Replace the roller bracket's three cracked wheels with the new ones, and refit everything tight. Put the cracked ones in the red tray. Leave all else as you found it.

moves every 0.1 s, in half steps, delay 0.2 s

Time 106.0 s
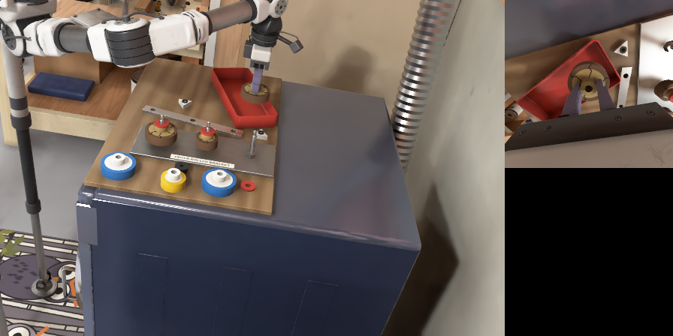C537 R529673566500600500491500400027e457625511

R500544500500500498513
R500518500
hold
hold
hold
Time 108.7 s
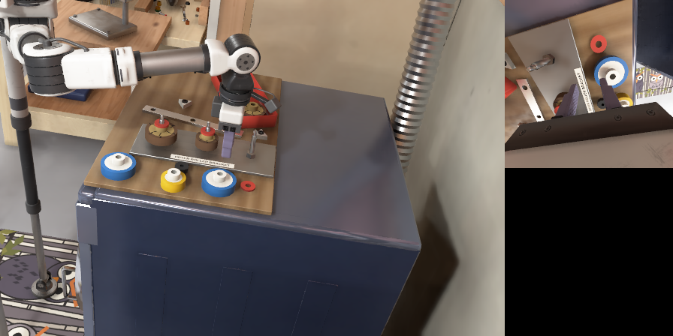C537 R513676496501600500491500400040e424631482

R498514488
R500508500
R500506500
hold
hold
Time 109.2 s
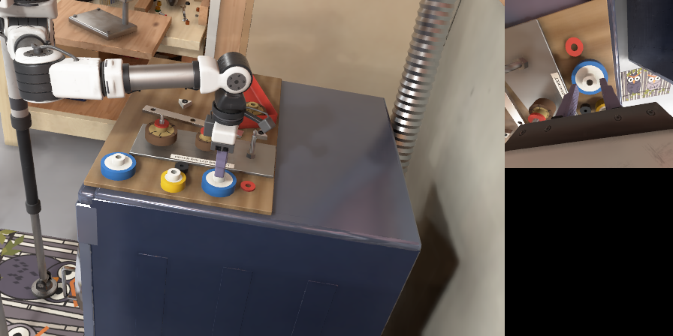C537 R511681487501600500491500400040e421634480

hold
R500514500
R498526498
R498532496
R500524498
R500514500
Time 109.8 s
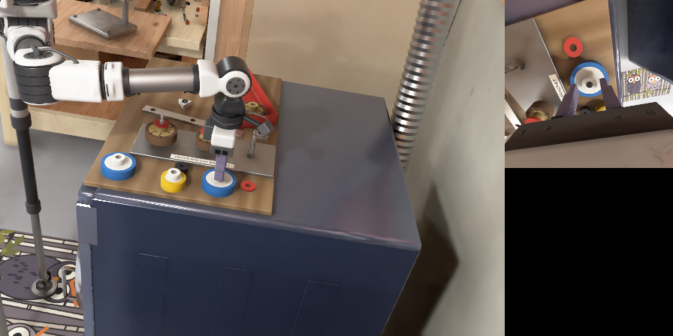C537 R511684487501600500491500400040e421635480

hold
hold
R500500500500500502460
hold
hold
hold
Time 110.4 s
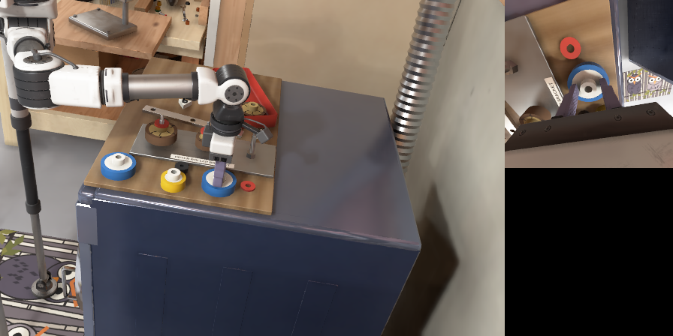C537 R511687486500600500491500400040e420637479

hold
hold
hold
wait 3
R502480502
R506458508
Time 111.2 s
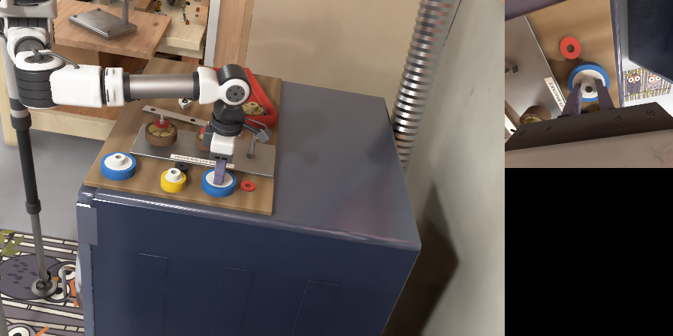C537 R511687486500600500491500400027e421637479

R517432529
R528422549
R542422569
R548430576
R551438584
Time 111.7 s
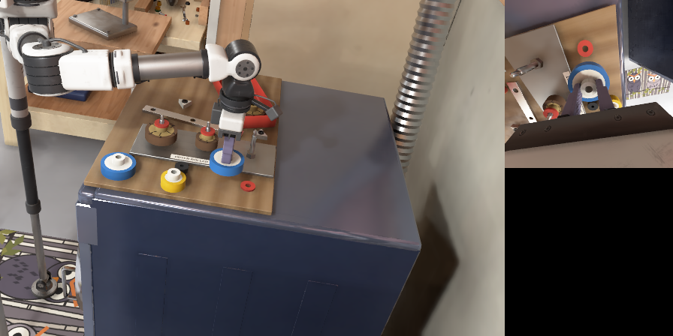C537 R515674493500600500491500400027e425631482

R551448586
R546468579
R538490565
R523520537
R510544514
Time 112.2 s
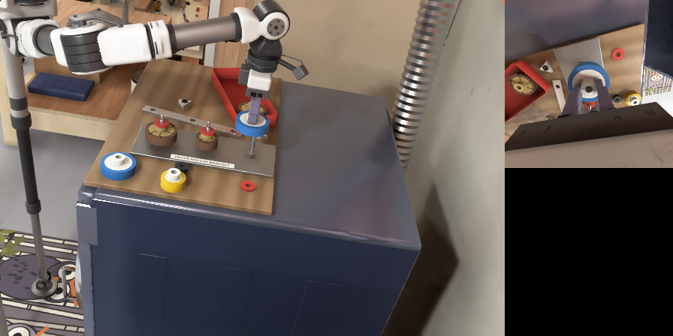C537 R527661513500600500491500400027e439624494

R502550500
R500540500
R500522500
hold
hold
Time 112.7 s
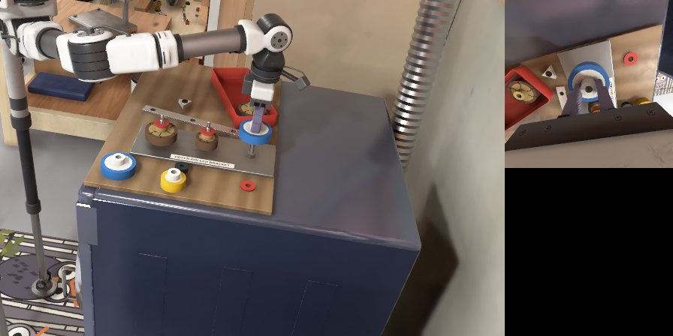C537 R529671517500600500491500400027e442627494

hold
R500512500
R500526500
R500542500
R500548500
R500542500
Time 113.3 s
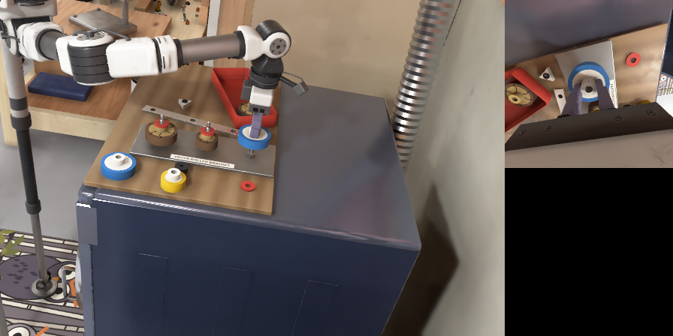C537 R529674517500600500491500400027e442629494

R500530500500500500513
R500514500
hold
hold
hold
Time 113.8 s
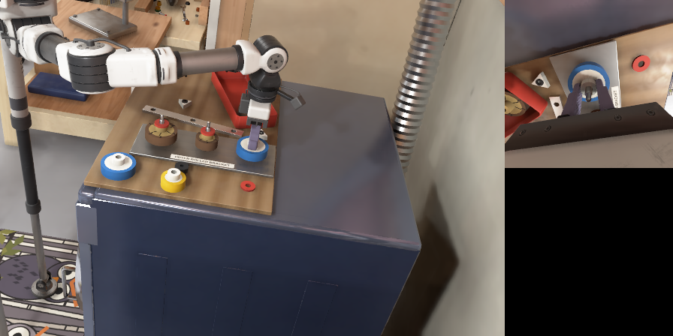C537 R529682517500600500491500400034e442633492

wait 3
R500482500
R500458500
R500430500
R498420496500500500505
R497442472
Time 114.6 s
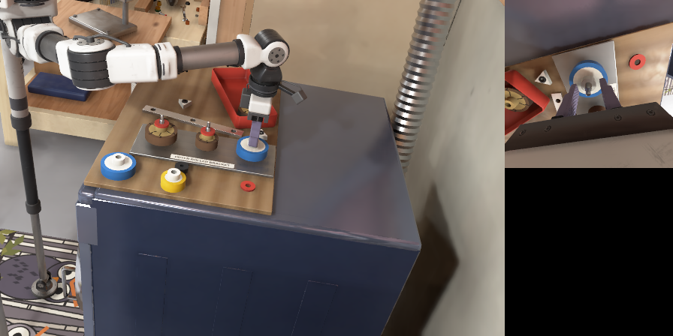C537 R529677517500600500491500400040e442631493

R496476442
R495518414
R493544404
R493566406
R495576418
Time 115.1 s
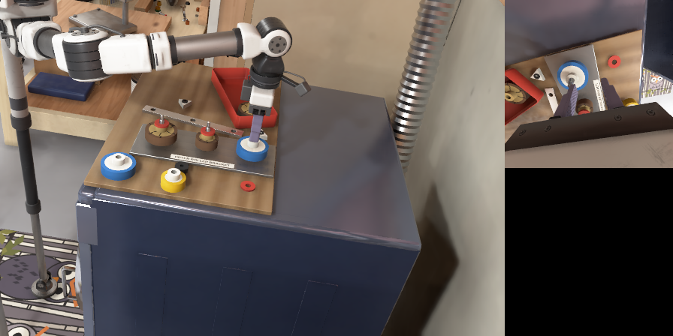C537 R528670504500600500491500400045e440627493

R496578444
R499568470
R500544490
R500524498
R500508500
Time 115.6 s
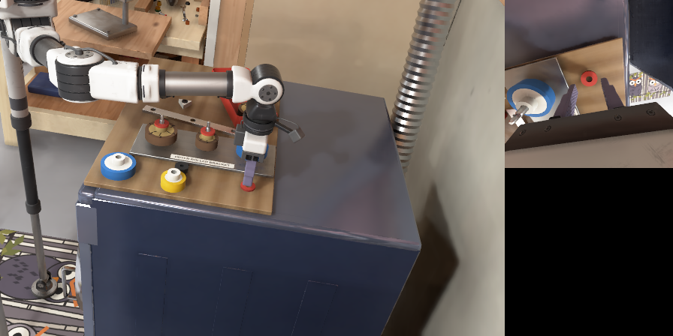C537 R527687489500600500491500400045e437636488

R500506500
hold
hold
hold
R500508500
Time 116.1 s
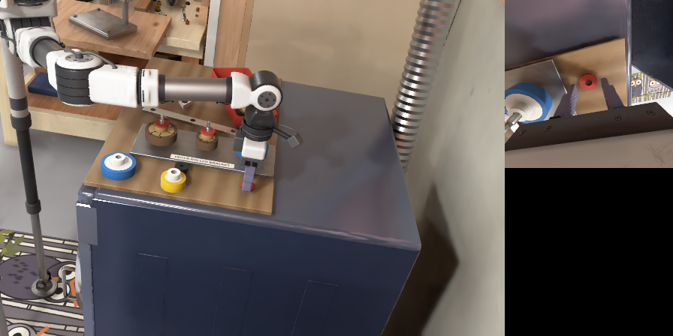C537 R527689489500600500491500400045e437638488

R500518502
R500522500
R500516500
hold
R500504500
hold
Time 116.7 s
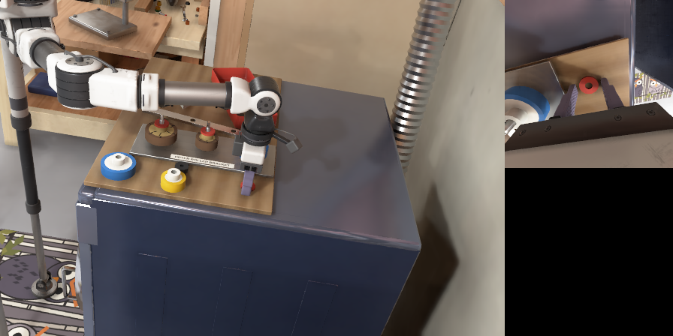C537 R527692489500600500491500400045e437639487

R500504500500500500460
R500504500500500500460
R500504500500500500460
hold
R500504500500500500490
R500504500500500500490
R500504500500500502490
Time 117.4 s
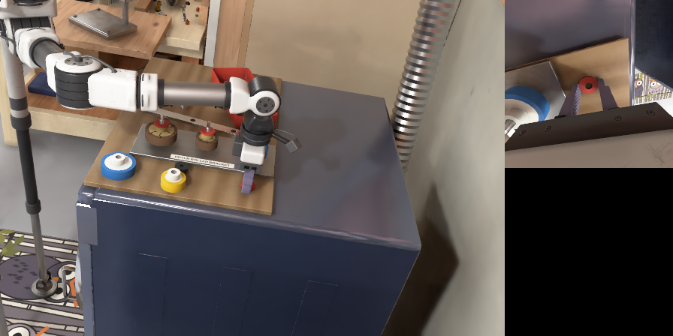C537 R527692489501600500491500400033e436639487

hold
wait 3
R500486502
R500464504e498492502
R501436520e504474508
R501420540e506464512
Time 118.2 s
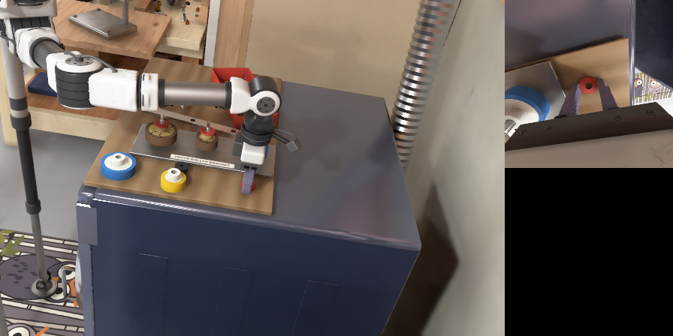C537 R527692489500600500491500400033e437639487

R504416562
R506422574
R505434582
R503442586
R504462576
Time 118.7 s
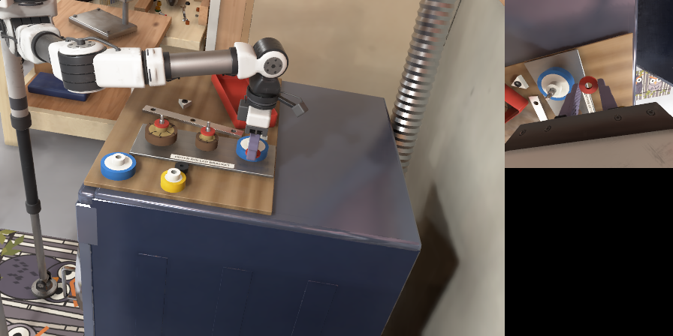C537 R528674500500600500491500400033e439631491

R504484560
R503518532
R502544512
R500556500
R500550500
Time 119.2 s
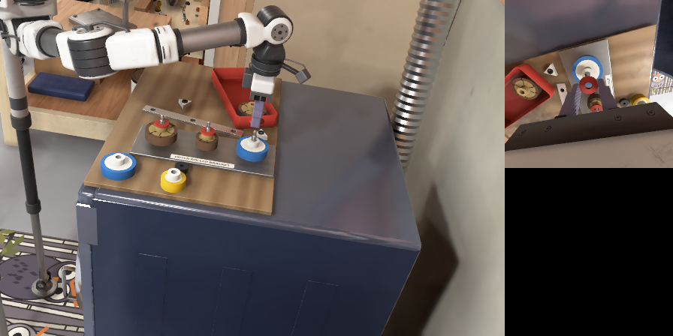C537 R528667517500600500491500400033e442626495

R498542500
R500532500
R500518498500500498500
hold
R500504500
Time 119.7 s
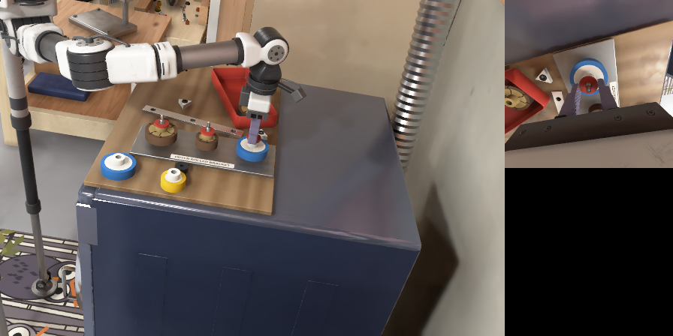C537 R528678517500600500491500400033e442632493

hold
hold
R500500500
hold
hold
hold
R500500500500500500512
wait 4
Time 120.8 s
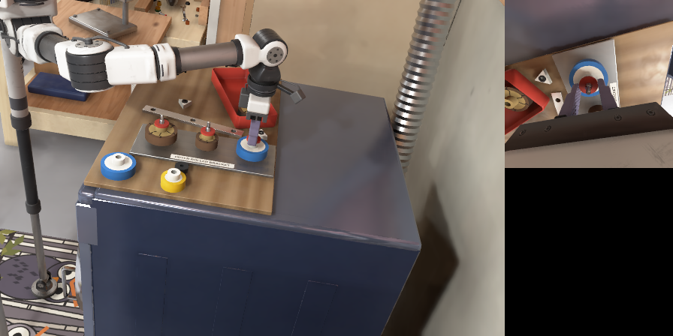C537 R528679517500600500491500400033e441632492

hold
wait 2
R500480500
R500456500
R500428500
R492420500
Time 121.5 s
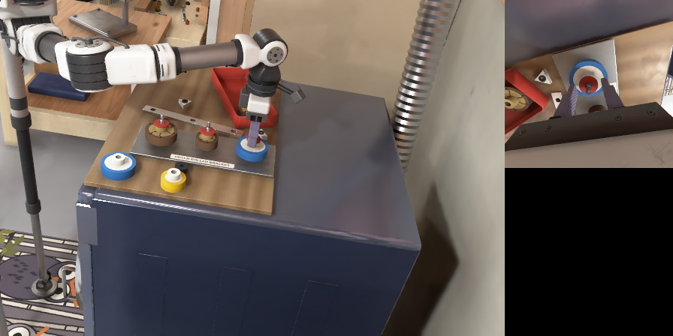C537 R528678517500600500491500400045e441632492

R462436503
R428462506
R398492507
R390512511
R406530509
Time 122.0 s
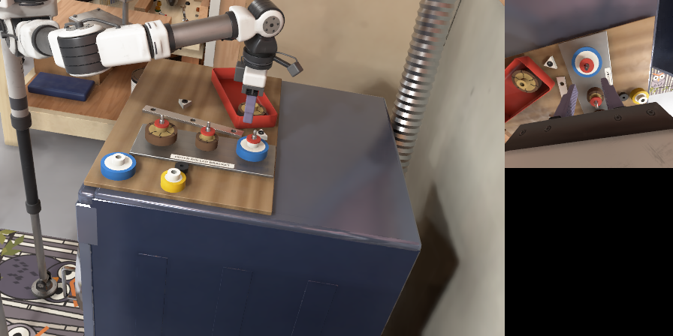C537 R521662517500600500491500400045e436624491

R434542508
R466556505
R488566502
R498558500
R500540500
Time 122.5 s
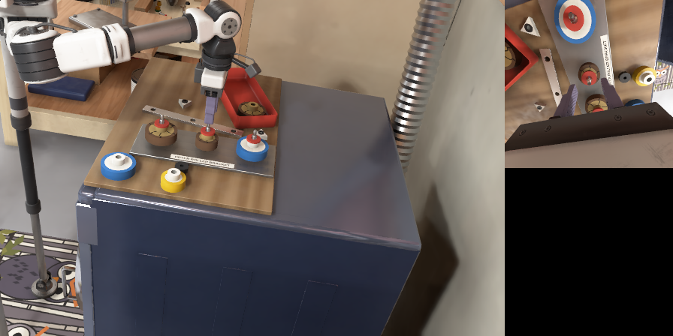C537 R502670519500600500491500400045e420626482

R500518500
R500506500
hold
R500500500500500500460
R500500500500500500460
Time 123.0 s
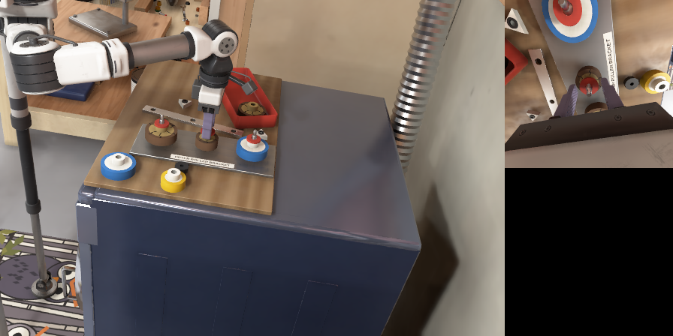C537 R501679519500600500491500400045e420630481

R500500500500500500460
hold
R500500500500500500467
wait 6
R500482500
R500462500
R500442500
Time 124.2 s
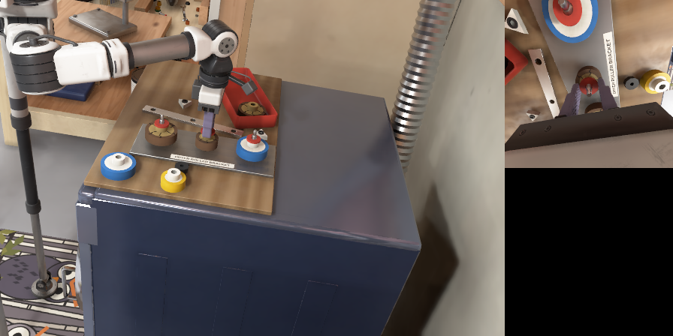C537 R501679519500600500491500400033e420630481

R496442496
R481464481
R463496465
R444524448
R432540438
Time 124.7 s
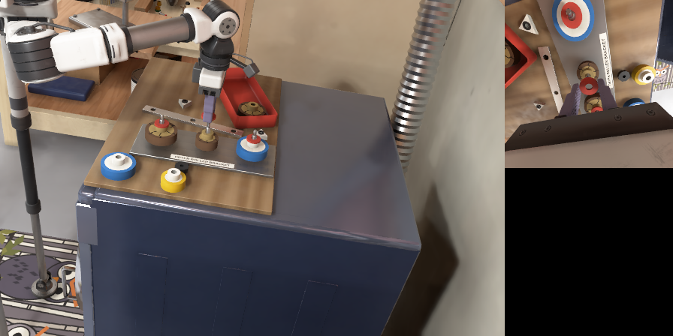C537 R500668518500600500491500400033e418625482

R428548434
R430552436e415542475
R432556438
R436558442
R447560452500498500500
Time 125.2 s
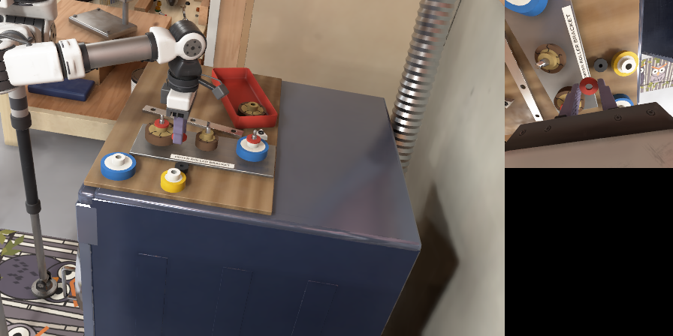C537 R484677503500600500491500400033e399631475

R461558465
R479548481
R492532494500500500512
R500516500
hold
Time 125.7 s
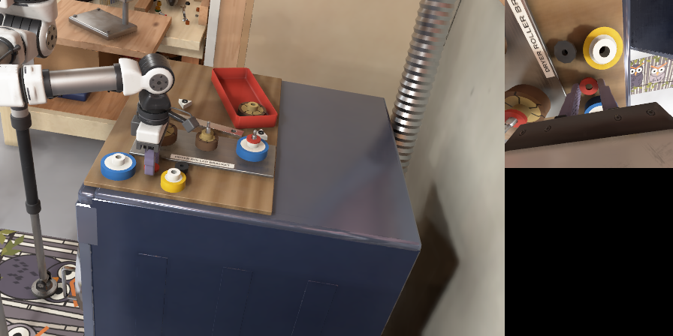C537 R472691492500600500492500400033e384640473

hold
hold
hold
R502486498
R506470502500502500496
R519452517
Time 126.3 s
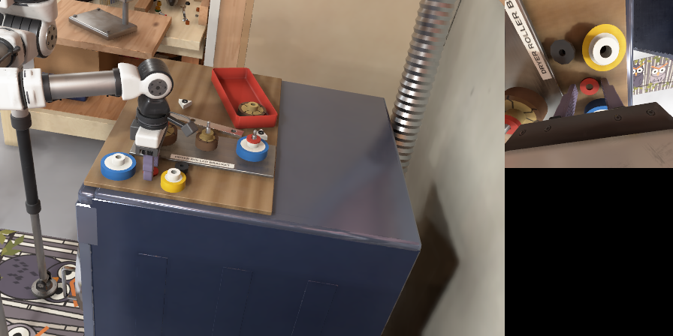C537 R472693493500600500492500400044e384641472

R537444535500500500500
R553438548
R562436556
R564436560
R566436562
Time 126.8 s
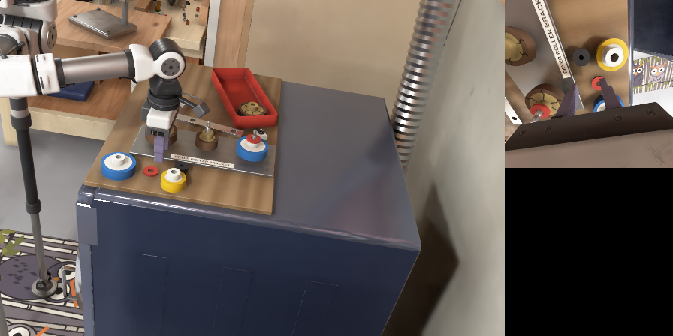C537 R479682498500600500491500400040e392635473

R568440562
R568448560
R556468554
R545492541
R525528523
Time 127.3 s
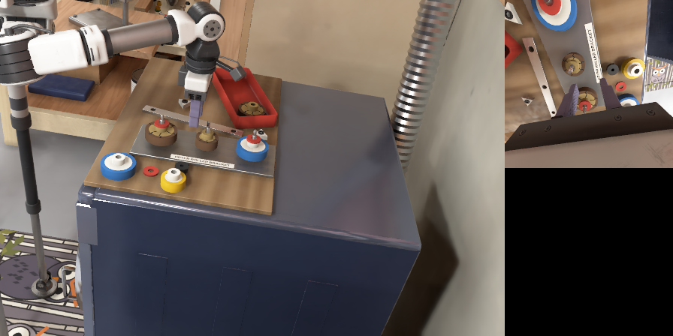C537 R495666514500600500491500400040e413625480

R510558506
R500576500
R500570500
R500552500
R500534500
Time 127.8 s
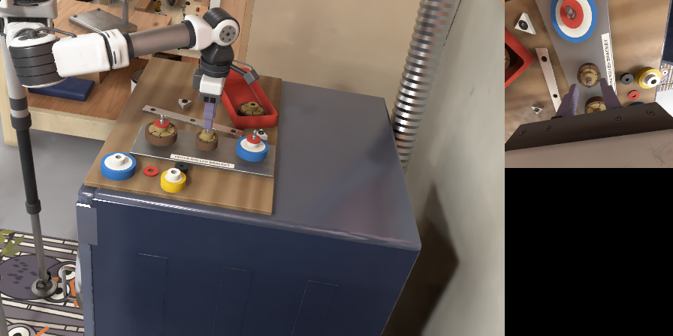C537 R501674519500600500491500400040e420628481

R500516500
hold
hold
R500500500500500500460
hold
hold
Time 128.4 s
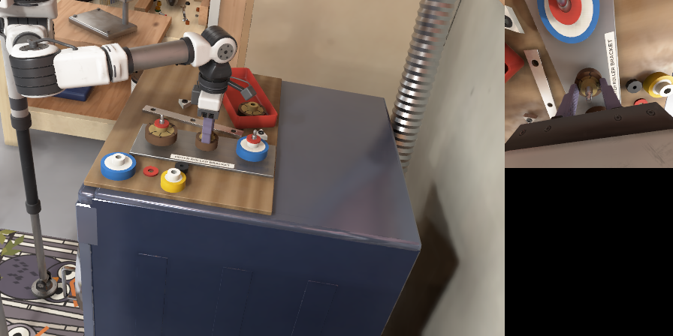C537 R501682519500600500491500400040e419631480

hold
hold
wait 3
R500478500
R500452500
R500416500
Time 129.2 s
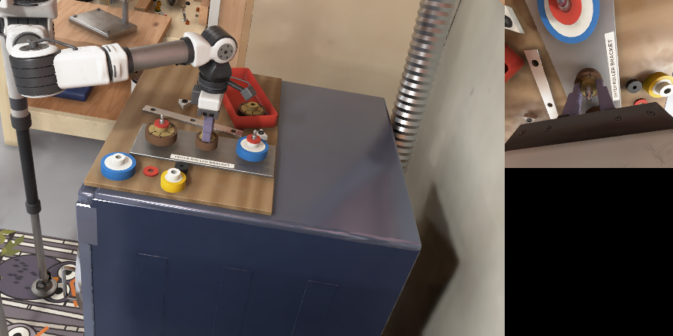C537 R501682519500600500491500400027e419631480

R498398500e504458514
R500402502
R504424508
R515456536
R524482569
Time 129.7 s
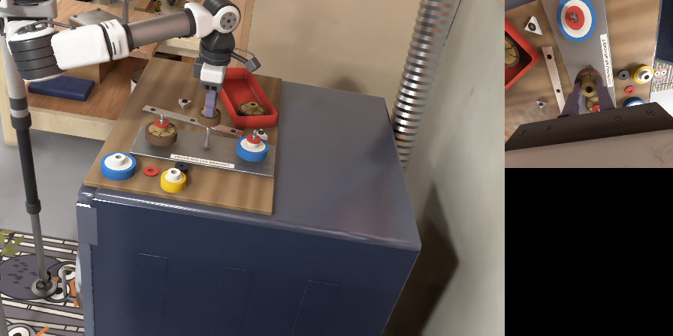C537 R501663519500600500491500400027e420623483

R533500597
R539506609
R538512613
R538512613
R538516613
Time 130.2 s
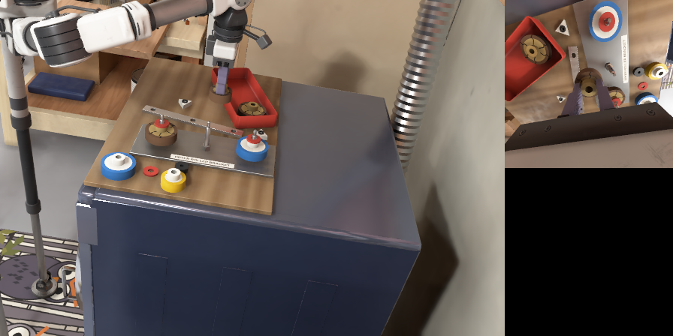C537 R507658537500600500491500400027e431618490

R540516613
R539522611
R539524611
R535530605
R531534593500500500500
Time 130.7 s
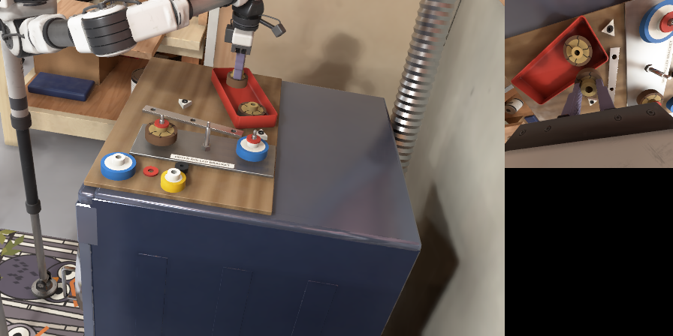C537 R517662565500600500491500400027e449618506

R522546563
R511560530
R502576508
R500582500
R500566500
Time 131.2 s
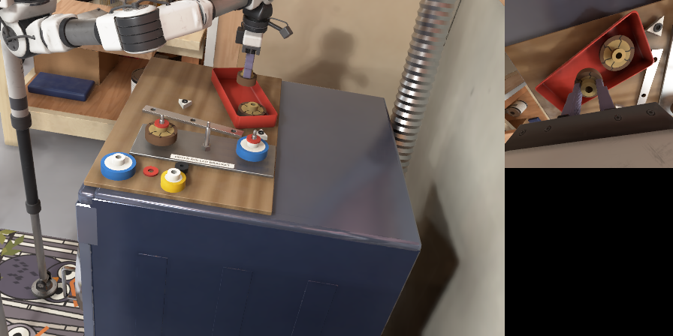C537 R524672584500600500491500400027e461622519

R500542500500500500513
R498518500
hold
hold
hold
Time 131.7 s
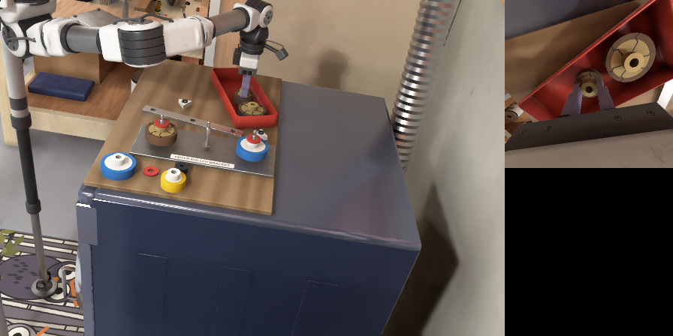C537 R523686584500600500491500400028e462628517

hold
R500478500
R500454496
R493430476
R482424449e469472467
R470434421
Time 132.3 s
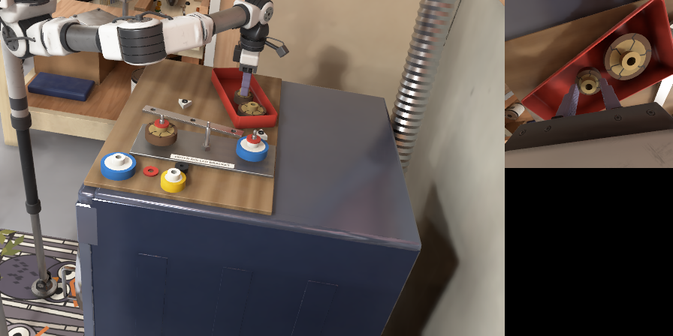C537 R523682584500600500491500400040e462626517

R463454403
R459474391
R457482389
R456490387
R456494387500500500500
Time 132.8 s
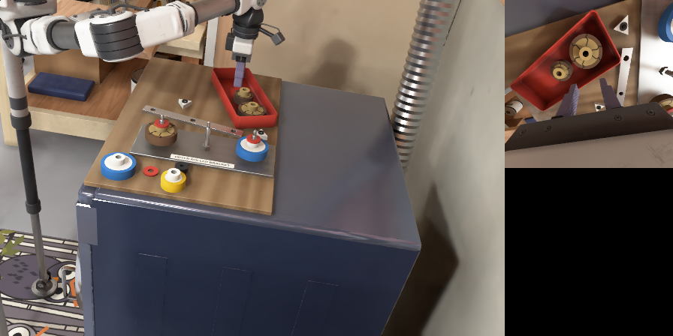C537 R516668565500600500491500400040e449620504

R456500387
R458502387
R458504387
R457508389
R457510389
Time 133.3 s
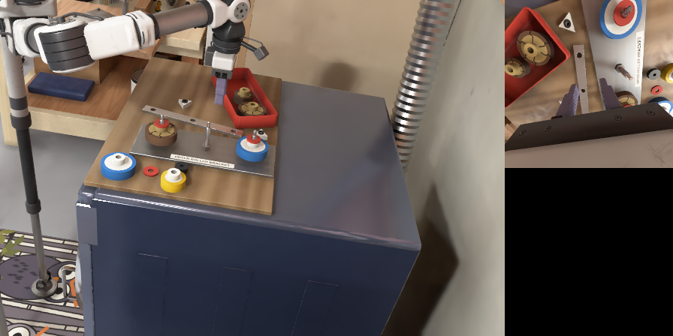C537 R505667536501600500491500400040e429622488

R457514389
R457518389
R455522389
R457526391
R459532395e445532482
